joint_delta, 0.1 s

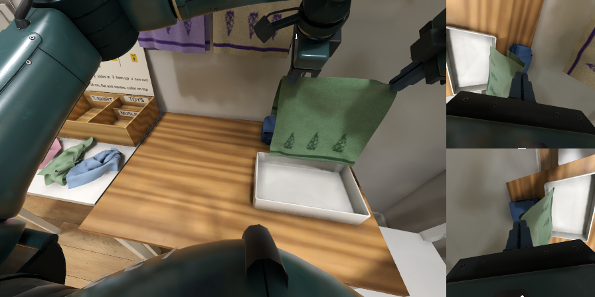R joints 123 59 -100 103 89 -81 -46, 526 -294 1134, 52 -1 -85, -85 0 -52, 3. L joints 114 0 -89 76 82 -89 -14, 526 -74 1133, 53 0 -85, 85 0 53, 2. Torso joints 362. Base. Head 10 45. Camera 109 14 1293, 70 12 -71, 17 -98 0

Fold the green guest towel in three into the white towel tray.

R490506497499495506493502 L490491497491496505501498 B500500500 E499500
